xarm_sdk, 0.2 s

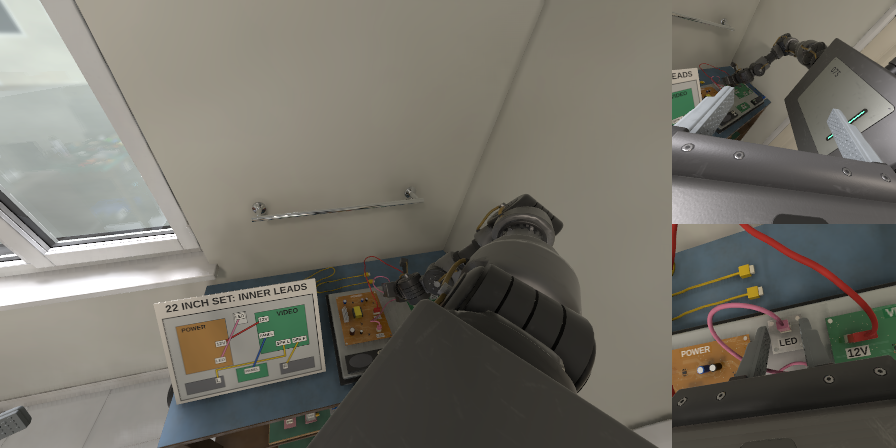R 330 -584 65, 49 -35 -80, -58 -81 0, 35. L 310 128 534, -26 -96 -7, -90 21 38, 110. Base. Head -46 38. Camera 111 -62 784, 55 -57 -61, -72 -70 0
right.set_servo_cartesian([330.4, -584.0, 64.9, -179.7, -37.3, -35.6])
right.set_gripper_position(271)
left.set_servo_cartesian([309.6, 128.0, 534.5, 100.3, -67.0, -24.6])
left.set_gripper_position(850)
base.move(0.0, 0.0, 0.0)
head.move(-45.7, 37.9)

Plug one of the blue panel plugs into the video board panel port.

right.set_servo_cartesian([318.6, -576.1, 86.7, -179.7, -37.4, -35.6])
left.set_servo_cartesian([309.3, 128.2, 534.4, 100.3, -67.0, -24.6])
